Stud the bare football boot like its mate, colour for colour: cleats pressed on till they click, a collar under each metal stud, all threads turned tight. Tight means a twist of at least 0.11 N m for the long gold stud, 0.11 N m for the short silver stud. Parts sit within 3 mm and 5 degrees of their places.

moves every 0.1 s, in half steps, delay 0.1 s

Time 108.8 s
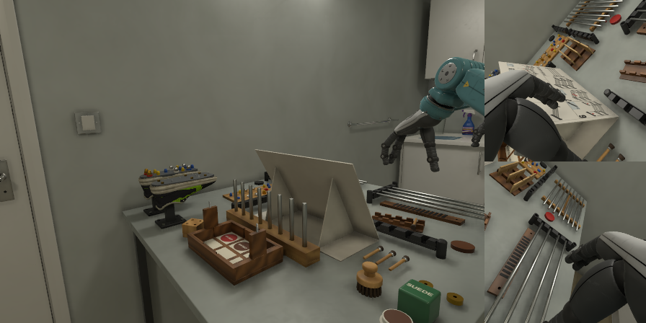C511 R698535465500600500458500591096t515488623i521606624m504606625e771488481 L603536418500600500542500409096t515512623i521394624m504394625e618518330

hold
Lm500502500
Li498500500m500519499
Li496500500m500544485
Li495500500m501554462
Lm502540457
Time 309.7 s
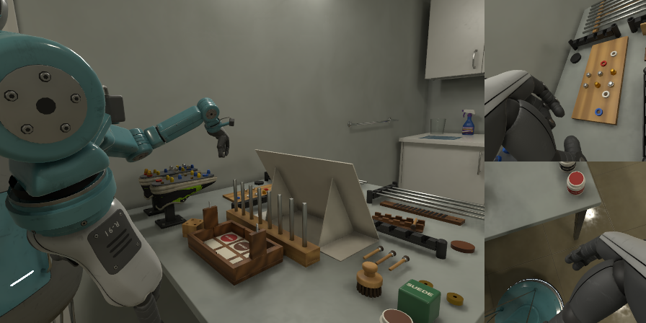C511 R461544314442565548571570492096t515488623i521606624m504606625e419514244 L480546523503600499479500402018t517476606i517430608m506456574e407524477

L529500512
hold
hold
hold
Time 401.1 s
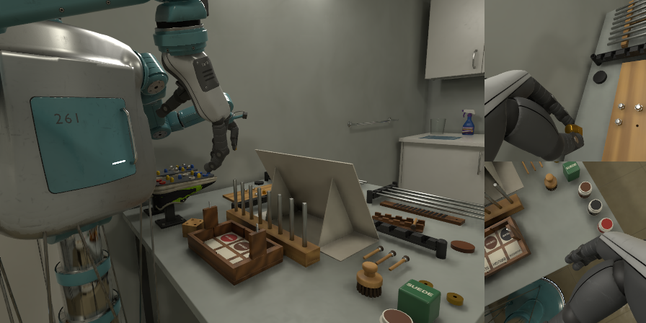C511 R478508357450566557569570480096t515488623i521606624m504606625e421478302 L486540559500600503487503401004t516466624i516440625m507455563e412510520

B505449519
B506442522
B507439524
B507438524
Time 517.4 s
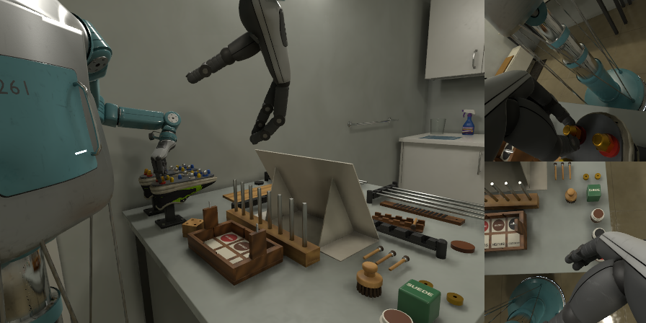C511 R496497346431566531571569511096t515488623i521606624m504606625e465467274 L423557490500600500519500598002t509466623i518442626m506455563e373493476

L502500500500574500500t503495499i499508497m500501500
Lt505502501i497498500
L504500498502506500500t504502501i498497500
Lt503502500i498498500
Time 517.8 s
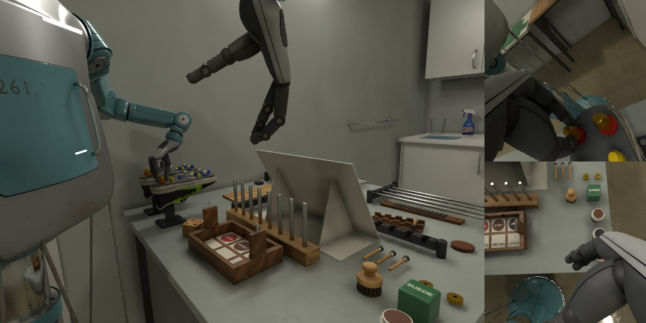C511 R496497346431565531571570511096t515488623i521606624m504606625e465467274 L423556490500600499558501581005t509468624i517441626m506456563e380488482

Lt501502500i498498500
Lt501505500i498495500m500500502
Lt503505500i499493499m500502504
Lt504502500i500495499m500501506
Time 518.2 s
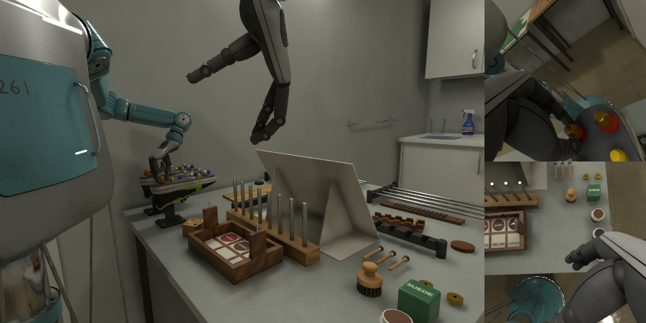C511 R496497346431565531571570511096t515488623i521606624m504606625e465467274 L423557490500600500558500581010t511472624i515436626m506456564e380488482

Li500499500
L500500500500494500500m500500503
L500500500500458500500m500498504e483506489
L500500502500414500500t501500501m500499504
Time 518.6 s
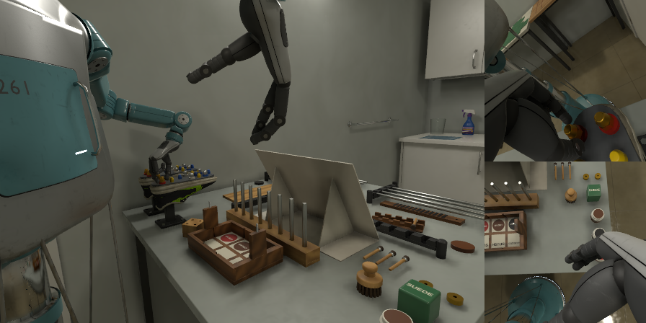C511 R496497346431565531571570511096t515488623i521606624m504606625e465467274 L423557490500600500554500584012t514473624i515433626m506457569e380488482

L500500502500390500500
L500500500500386500500m500500502
L500500500500386500500m500500502
L500500502500384500500e445552414
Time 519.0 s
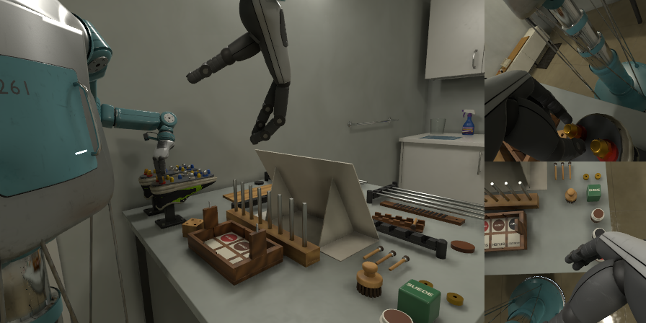C511 R496497346431565531571570511096t515488623i521606624m504606625e465467274 L423557490500600500480500598013t515473625i515434626m506456573e371494474

L500500502500384500500
L500500500500384500500
L500500502500384500500
L500500502500386500500e467536392
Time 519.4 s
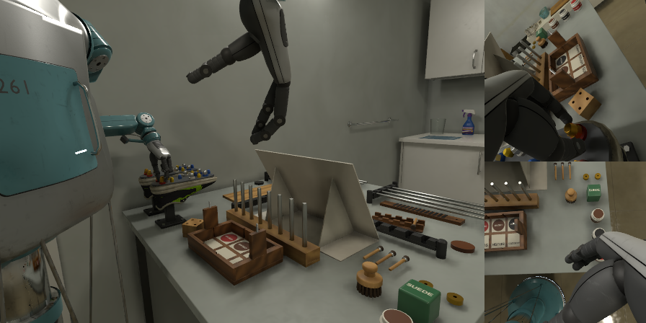C511 R496497346431565531571570511096t515488623i521606624m504606625e465467274 L423557491500600500414500550013t515473625i515434626m506456574e360503456

L498500500500386500500
L498500500500384500500e487528395
L498500500500386500500e485510415
L500500500500388500500e489504437
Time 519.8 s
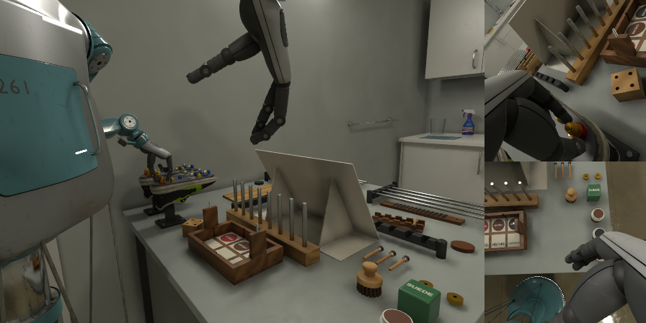C511 R496497346431565531571570511096t515488623i521606624m504606625e465467274 L423557491499600500405499470012t515473625i515434626m506456574e354510434

L500500500500388500500e504514450
L500500500502386500500e525530462
L500500500502384500500e539538483
L498500500500382500500e547540514
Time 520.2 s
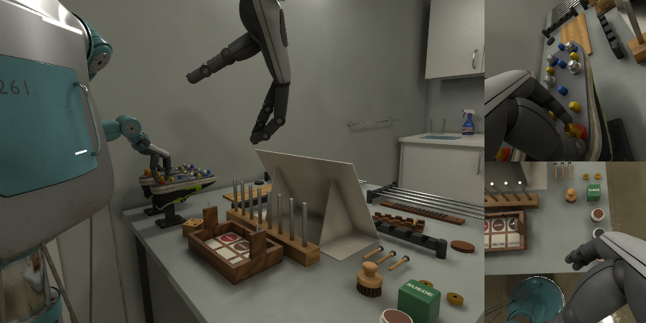C511 R496497346431565531571570511096t515488623i521606624m504606625e465467274 L423557490500600499456499410012t515473625i515434626m506456574e355513423

L498500502500382500500e556540547
L498500502500386502500e566540565
L498500502500420504500e554530548
L498500500500464504500
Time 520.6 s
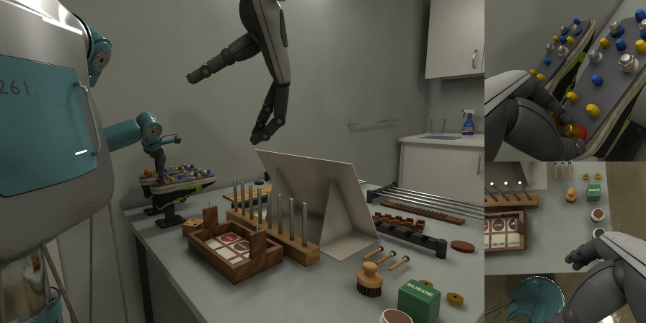C511 R496497346431565531571570511096t515488623i521606624m504606625e465467274 L423556491501600500534500406012t515473625i515434626m506456574e367521429

hold
hold
hold
hold
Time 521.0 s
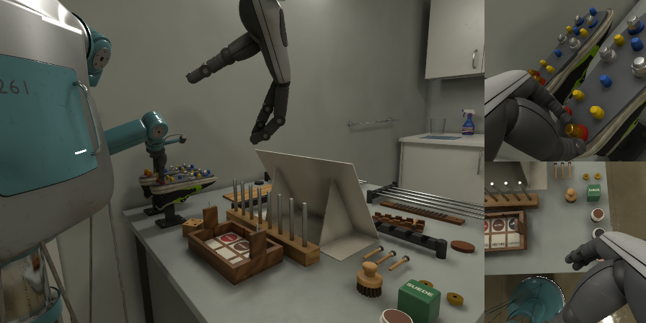C511 R496497346431565531571569511096t515488623i521606624m504606625e465467274 L423556490500600500541500409012t515473625i515434626m506456574e370523432

L500500502500542500500e440454523
L502500502500576500500t500496500i500503500e400418532
L500500498500560500500t500494500i500506500
L500500498500526498500t500493500
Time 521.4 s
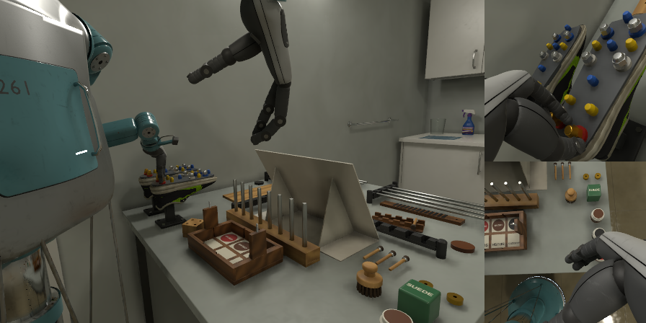C511 R496497346431565531571570511096t515488623i521606624m504606625e465467274 L423557491499600500511501401010t515471625i515435626m506456574e360515436

Lt500499500i501506500
Lt500500499i501506500
Lt501494498i501504499
Lt502485496i502511496m500500498
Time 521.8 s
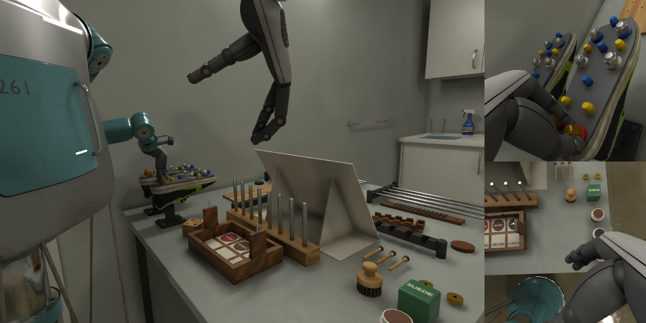C511 R496497346431565531571570511096t515488623i521606624m504606625e465467274 L423557491500600501505501400006t515470625i516441626m506456574e357511436

Lt502477493i503517493m500500497
L500500500500508500500t502476492i503520492m500500497
L500500502500546500500m500500497
L500500504500588500500m500500497e429394536
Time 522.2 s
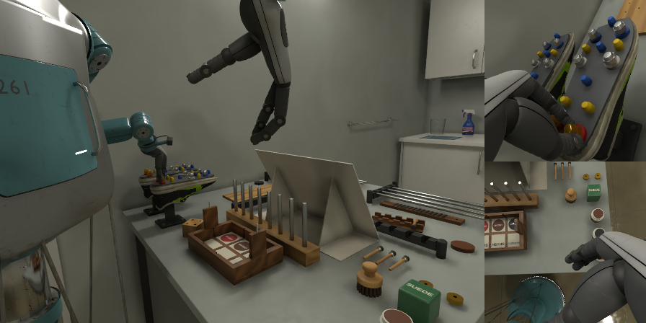C511 R496497346431565531571570511096t515488623i521606624m504606625e465467274 L423557491500600500499500400003t514467625i516441626m506456571e356511436

L500500502500600500500t503477492m500500497e432378548
L500500502498592500500m500500497e460418525
L500500502498586500500e482466500
L500500502500582500500m500500497e494490497
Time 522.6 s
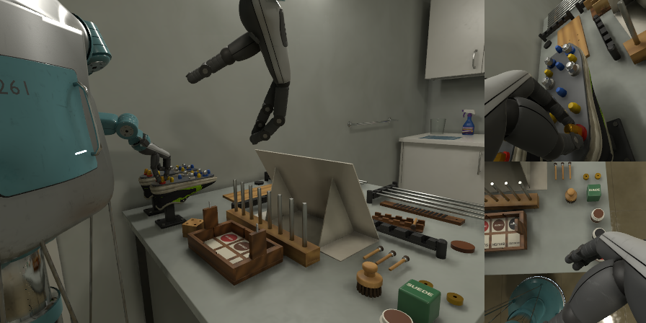C511 R496497346431565531571570511096t515488623i521606624m504606625e465467274 L423557491499600499437499422003t515467625i516441626m507456567e344491442

L500500502500580498500e501494510
L500500502500582498500m500500497e508494527
L500500502500586500500e515496541
L500500502502590500500e527520538
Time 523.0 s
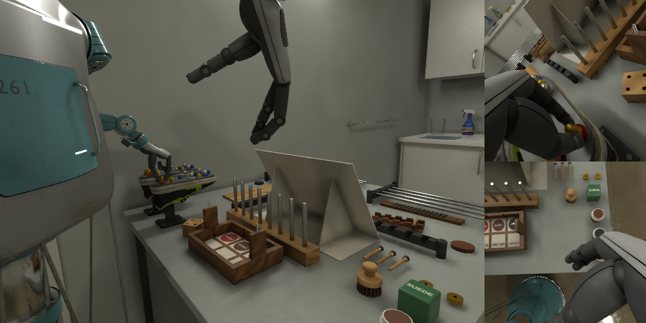C511 R496497346431565531571570511096t515488623i521606624m504606625e465467274 L423557491500600499405500470003t515466625i516441626m507456564e344490444

L502502502500600500500e549554536
L502502502500610500500e572578540
L502500502500618500500e585570551
L502500500500620500500e578528574
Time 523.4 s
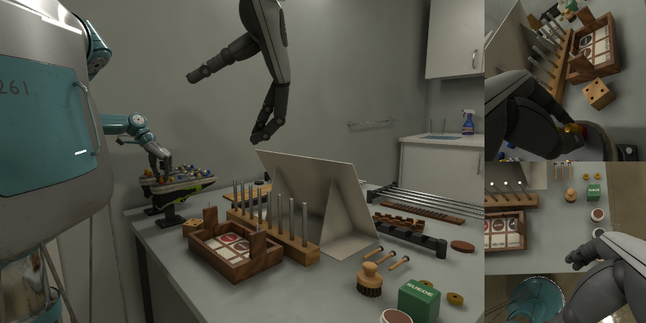C511 R496497346431565531571569511096t515488623i521606624m504606625e465467274 L424557491500600500409500541003t516466625i516441626m507456564e353499452

L502500500500620502500
L502500500500618502500
L500500502500618502500e561456585
L500500500500620502500
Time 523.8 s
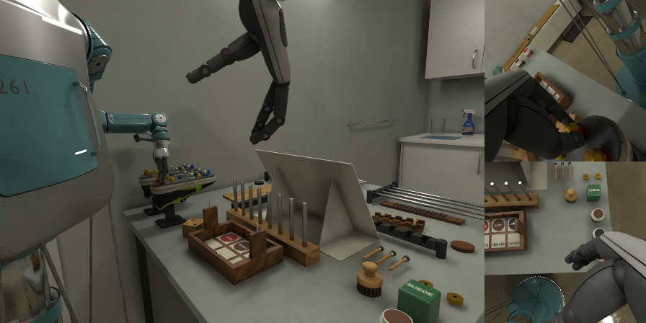C511 R496497346431565531571569511096t515488623i521606624m504606625e465467274 L424557490501600500471501596003t517466625i516441626m507456564e367499467

L500500500502620502500t500479492i504521491m500499499
L500500500502618502500t500481493i504519492
L500500500502586502500t500492497i502509497
L500500502500540504500t501500500i499500500m500501501
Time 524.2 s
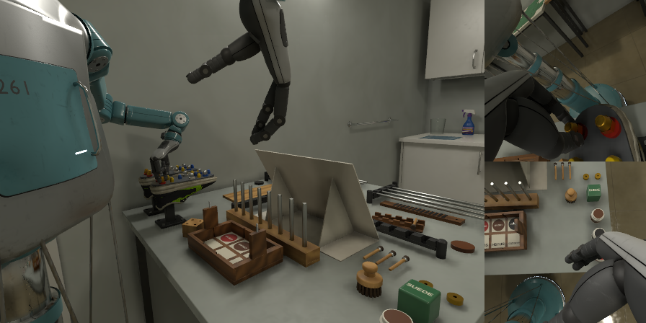C511 R496497346431565531571570511096t515488623i521606624m504606625e465467274 L424557490501600500551500586003t516466625i517440626m507455563e378491480

Lt501501500i498500500
Lt500502500i499499500
L500500500502500500500t500502500i499499500
L500500500t500504500i499497499
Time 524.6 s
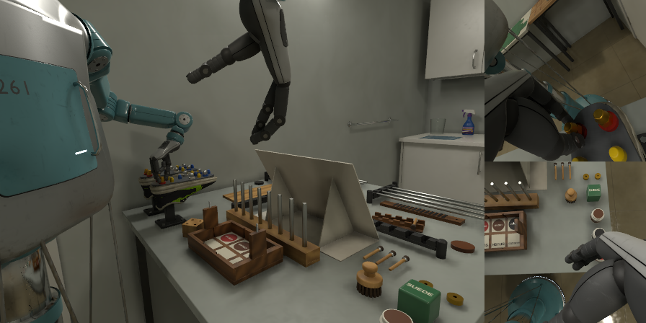C511 R496497346431565531571570511096t515488623i521606624m504606625e465467274 L424557490500600499558501581006t517468625i516437626m507456564e381490482

Lt499505500i499495499m500502503
Li500496499m500501507
Lt499502500i500499500
L500500500500498500500t499500500
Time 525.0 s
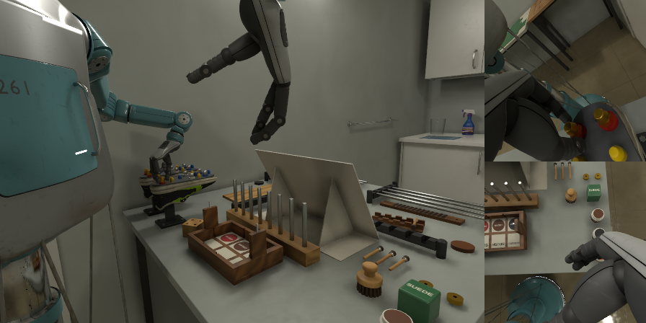C511 R496497346431565531571570511096t515488623i521606624m504606625e465467274 L424557490500600500558500581012t516473625i515433625m507457569e380490482

L500498500500466500500m500500502
L500494502500422500500m499500502e468518475
L500494502500394500500m499500502
L498496502500386500500m500500502
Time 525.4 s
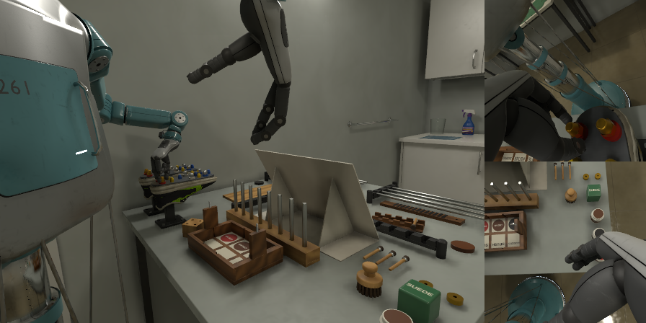C511 R496497346431565531571570511096t515488623i521606624m504606625e465467274 L424556491500600500526500597012t515472625i515434626m506457572e377492479

L500498500500384500500
L500498500500384500500m500499502
L500500500500384498500
L498500502500384498500
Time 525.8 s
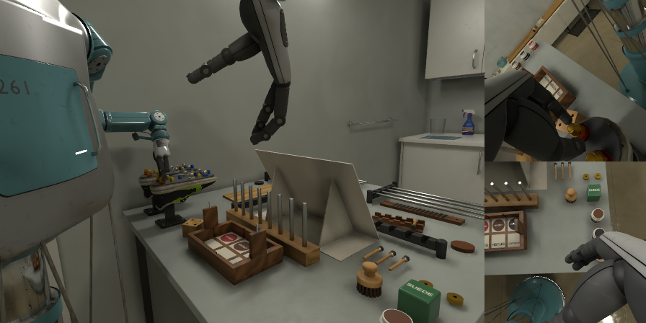C511 R496497346431565531571570511096t515488623i521606624m504606625e465467274 L424555491500600500445500584012t515472625i515434626m506457574e366499467

L498500502500384500500
L498500500500386500500
L498500498500386500500
L498500498500384500500
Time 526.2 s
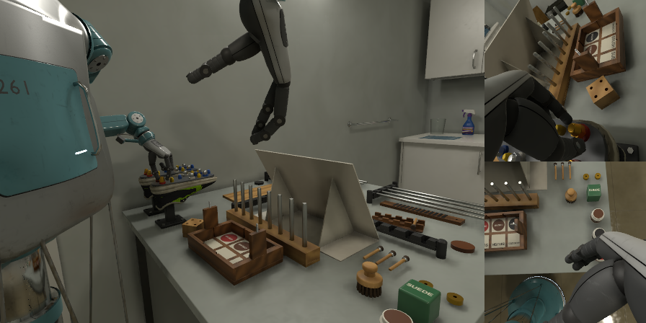C511 R496497346431565531571570511096t515488623i521606624m504606625e465467274 L423556491499600500401499516012t515472625i515434626m506456574e356505447

L500500500500386500500e500532402
L500500500500388498500e501520422
L500502498500388498500e505516443
L498502498500386500500e519524460
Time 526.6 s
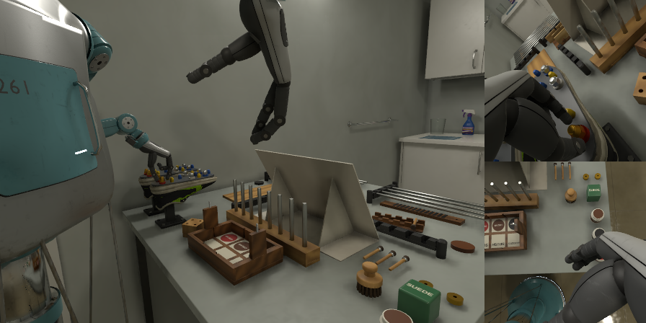C511 R496497346431565531571570511096t515488623i521606624m504606625e465467274 L423556491500600500421499438012t515472625i515434626m506456574e354511427

L500500500500384500500e537534483
L500500502502384500500e547538510
L500504500500382502500e554540542
L498506500500382502500e565540563
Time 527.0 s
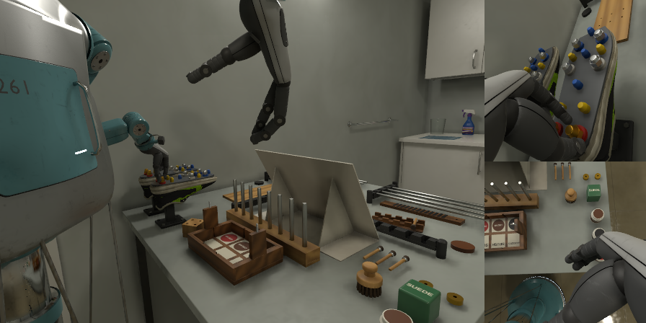C511 R496497346431565531571569511096t515488623i521606624m504606625e465467274 L423556490501600499492500400012t515472625i515434626m506456574e360517423

L498506502502412502500e558532551
L498504502500456502500
hold
hold
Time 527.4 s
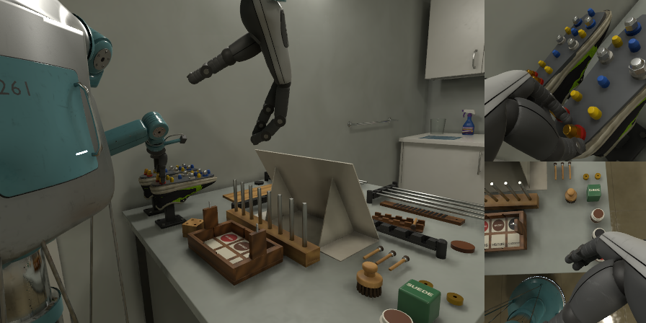C511 R496497346431565531571570511096t515488623i521606624m504606625e465467274 L423557490501600500542500409012t515472625i515434626m506456574e371523431

hold
hold
L500500500t500498500i500501500
Lt500494500i500506500
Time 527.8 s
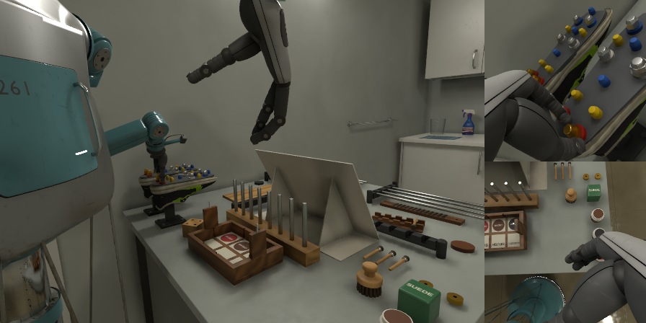C511 R496497346431565531571570511096t515488623i521606624m504606625e465467274 L423557490500600500542500409012t515472625i515434626m506456574e371524432

hold
Lt500494500i501506500
Lt500499500i501506500
Lt500497499i500503499
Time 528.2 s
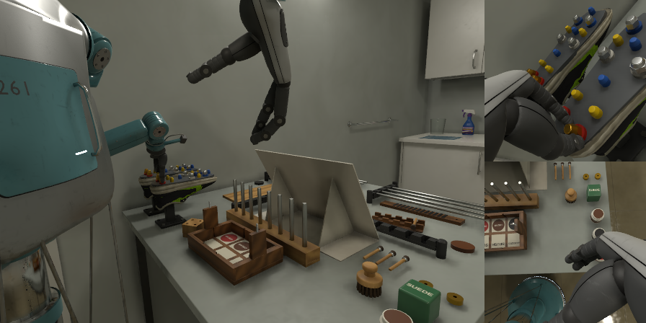C511 R496497346431565531571570511096t515488623i521606624m504606625e465467274 L423557490500600500541500409005t515468625i516439626m506456574e371524432

Lt501489496i502510496m500500498
Lt502481493i503517493m500500497
Lt502477492i503520492m500500497
L500500502502530500500i503520492m500500497
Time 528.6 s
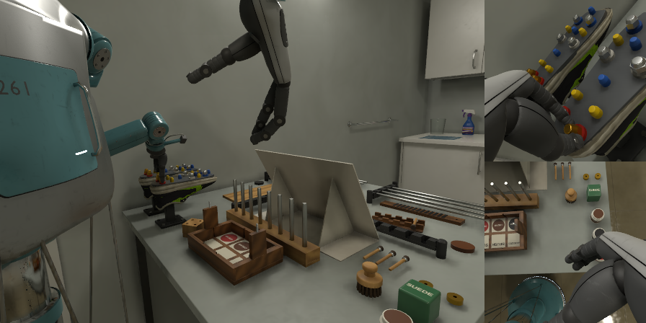C511 R496497346431565531571570511096t515488623i521606624m504606625e465467274 L423557490500600500542500409003t515467624i516441625m506456572e371524432

L500500502500574500500m500500497e414436505
L500500502500606500500m500500497
L500500502500616500500t503478492m500500497
L500498502500610498500e408368550
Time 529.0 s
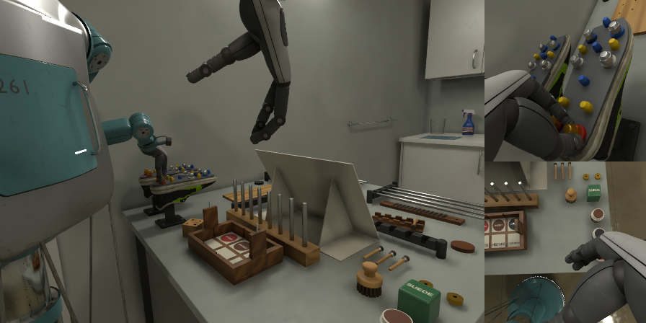C511 R496497346431565531571569511096t515488623i521606624m504606625e465467274 L423557491499600500488500401003t515467624i516442625m506456569e357513433

L500500502500596498500m500500497e438382555
L500500502498586500500e468430531
L500500502498584500500m500500497e489472511
L500500502500584498500e499490510
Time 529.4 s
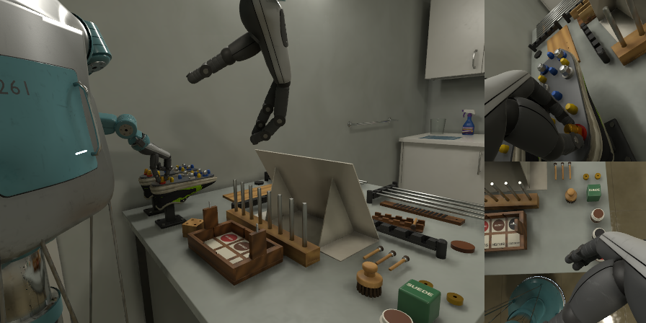C511 R496497346431565531571570511096t515488623i521606624m504606625e465467274 L423557491499600499428499430003t516467624i516441625m506456566e344491442

L500500502500584498500m500499498e506492526
L500500502500586498500e513494539
L500500504500592500500e526514542
L502500504500598500500e543544539
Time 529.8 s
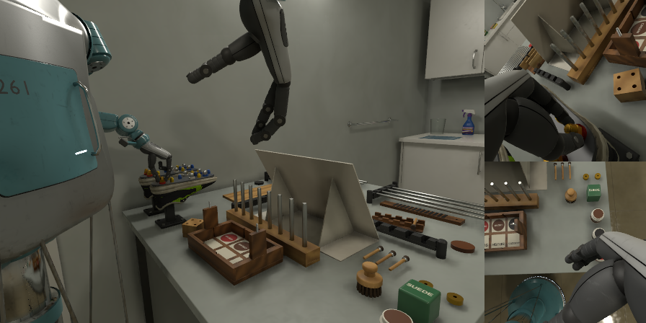C511 R496497346431565531571570511096t515488623i521606624m504606625e465467274 L423557491499600500401499484003t516466624i516441625m506455563e345489446

L502500502500608498500e564564543
L502500502500616498500e580568549
L502500502500618500500e582542565
L502500502500618502500
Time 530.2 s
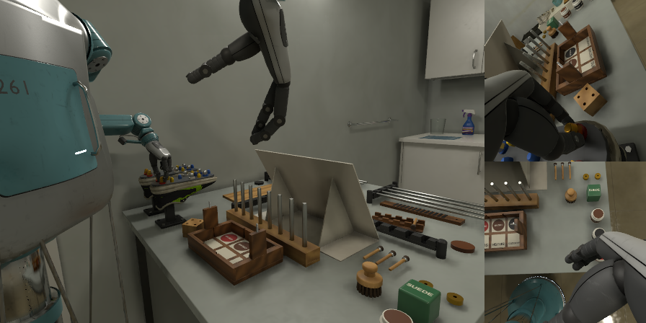C511 R496497346431565531571569511096t515488623i521606624m504606625e465467274 L424557491501600500419501558003t517466624i516441625m506455563e356501455

L502500500500618502500
L502500500500618502500e559458583
L502498500500616502500
L500498500500616502500t499479492m500500499
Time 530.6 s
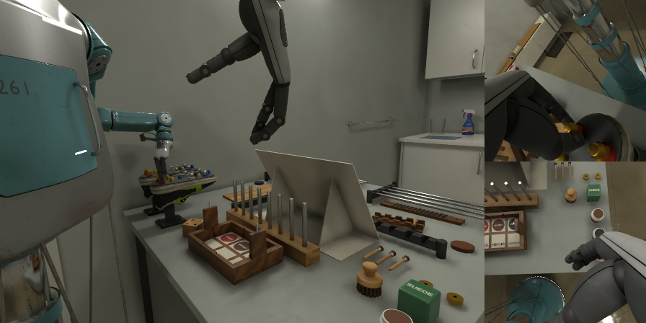C511 R496497346431565531571569511096t515488623i521606624m504606625e465467274 L424557490500600500489500599003t517466624i516441625m506455563e370497471

L500500502500618500500
L500500502500594500500t500489497i502511497
L502498502500548502500t501500500i500501500m500500501
Lt501501500i500500499m500500501
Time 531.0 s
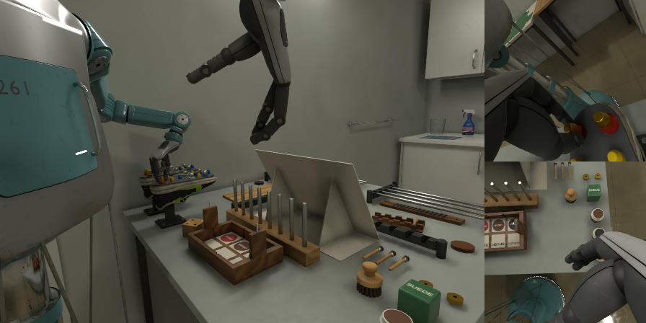C511 R496497346431565531571570511096t515488623i521606624m504606625e465467274 L424557490501600500556500583004t516466624i515440626m507455563e379490481

Lt500502500i500499499
Lt500502500i500499499
L500500500t500503500i500499500
Lt500504500i500497500m500502503
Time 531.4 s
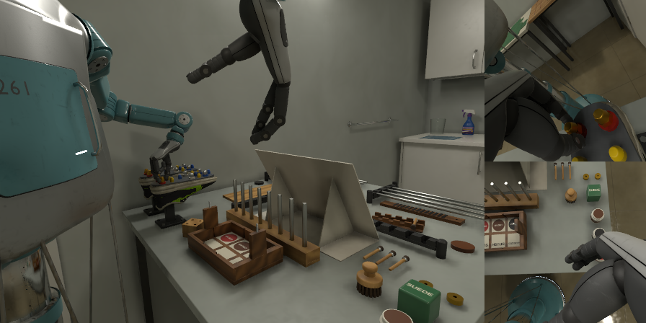C511 R496497346431565531571570511096t515488623i521606624m504606625e465467274 L424557490500600500558500581008t517468625i515437625m507455564e381490482

Lt499503500i500497500m500500504
Lm500501507
Lt499501500m500500504
L500498500500476500500m500499504
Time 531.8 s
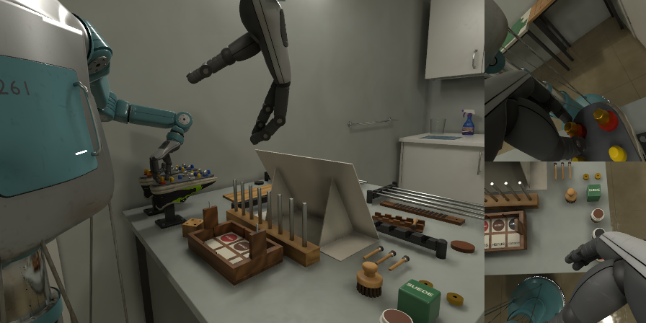C511 R496497346431565531571570511096t515488623i521606624m504606625e465467274 L424557490500600500558500581012t516472625i515434625m507456569e380490482

L500494500500432500500i500501500m500500502
L500494502500398500500t499500500m500500502e457528461
L500496502500386500500m499500502
L500498502500384500500
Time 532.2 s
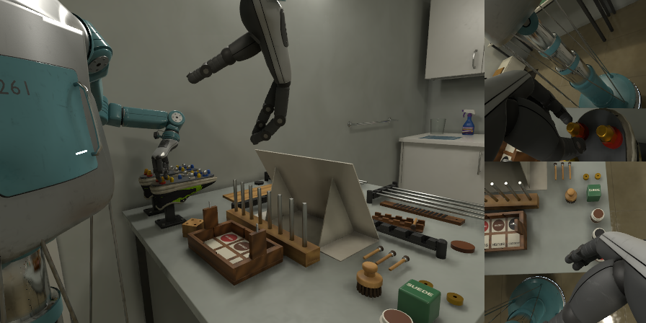C511 R496497346431565531571570511096t515488623i521606624m504606625e465467274 L424556491500600500509500600012t516472625i515434625m507456572e376493478

L500500500500384500500m500500502
L498500500500384500500
L498500500500384500500
L498500502500384500500
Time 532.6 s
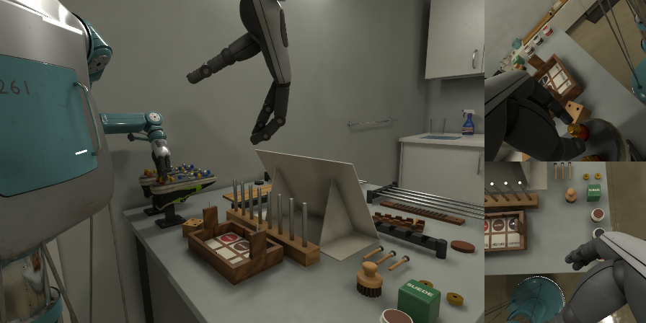C511 R496497346431565531571570511096t515488623i521606624m504606625e465467274 L424556491500600500432500573012t515472625i515434625m506456574e364501463

L498500500500386500500
L498500500500386500500
L498500500502384500500
L498500500500386500500e488524401
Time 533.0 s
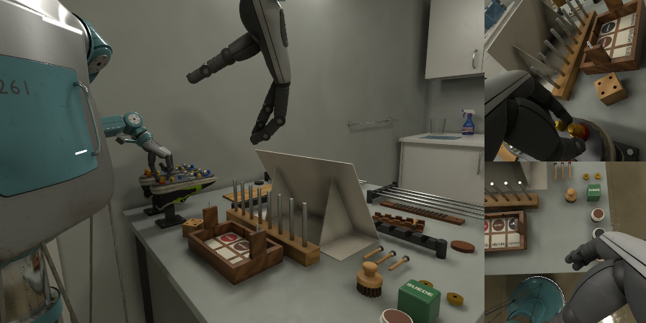C511 R496497346431565531571570511096t515488623i521606624m504606625e465467274 L423556491499600500400499499012t515472625i515434625m506456574e355507442

L500500498500388498500e492510424
L500500498500388500500e499510442
L500500498500386500500e516522456
L500500500500384500500e532536477
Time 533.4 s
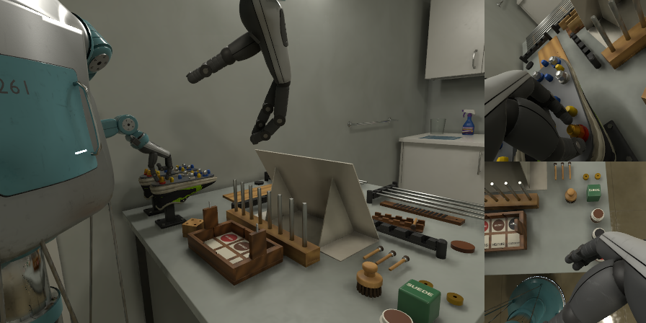C511 R496497346431565531571570511096t515488623i521606624m504606625e465467274 L423556491499600499432499427012t515472625i515434625m506456574e353510426

L500502500502384500500e545542504
L500504500502382502500e553542536
L498506502500382502500e567542557
L498506502500404502500e570540544
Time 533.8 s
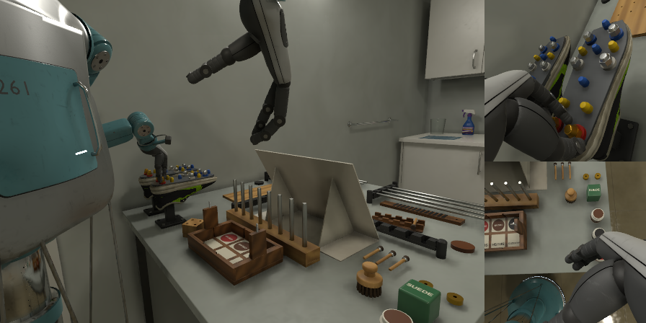C511 R496497346431565531571570511096t515488623i521606624m504606625e465467274 L423556490501600500509500400012t515472625i515434625m506456574e362518425

L498504502500448502500
hold
L498500500500498502500
hold
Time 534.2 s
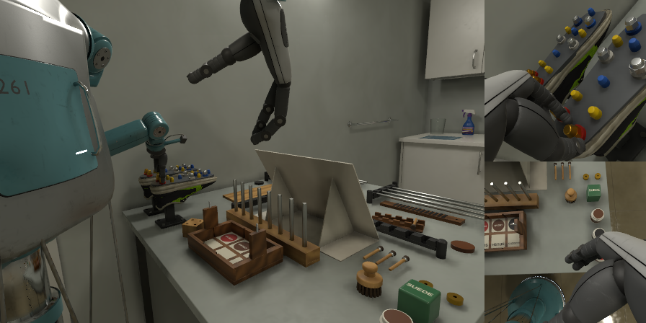C511 R496497346431565531571570511096t515488623i521606624m504606625e465467274 L423557490500600500541500409012t515472625i515434625m506456574e371524431

hold
hold
hold
L498500498500486500500
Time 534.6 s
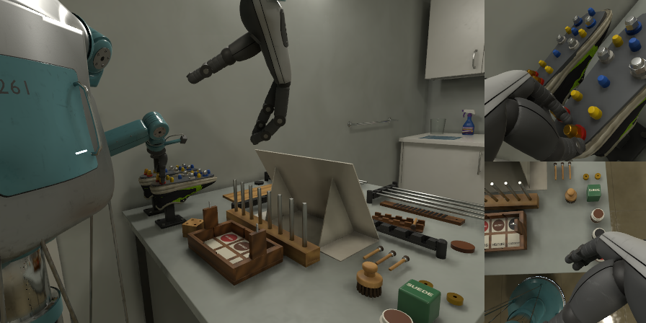C511 R496497346431565531571570511096t515488623i521606624m504606625e465467274 L423557490500600500541500409012t515472625i515434625m506456574e371524431

L498500498500476500500t500497500i500503500
L500500500500480500500t500495500i500505500
Lt500495500i500505500
L500500500t500495500i500505500
